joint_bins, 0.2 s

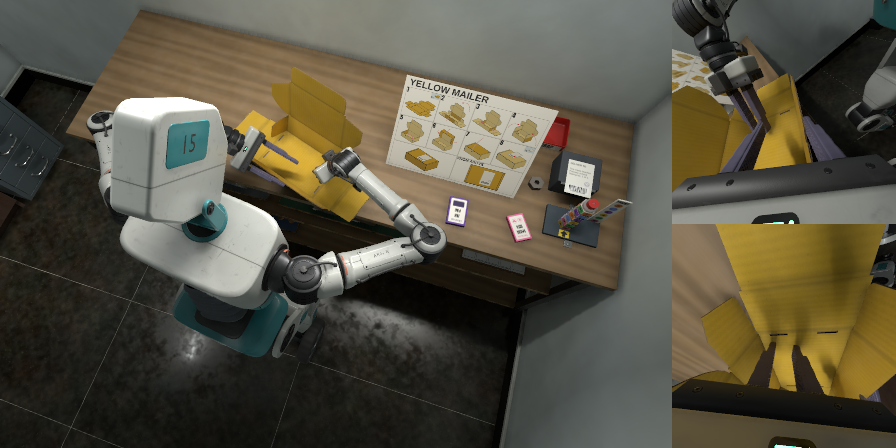R joints 77 50 -88 117 -106 56 8, 456 -81 819, 26 45 -86, -88 48 -1, 30. L joints 66 55 -80 126 -88 38 -54, 371 0 874, 8 -80 -59, -89 21 -41, 71. Torso joints 284. Base. Camera -85 -419 2035, 29 17 -94, 41 -91 -4

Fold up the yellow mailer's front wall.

128 128 128 128 128 128 128 61 129 119 131 111 138 133 117 140 128 128 128 128
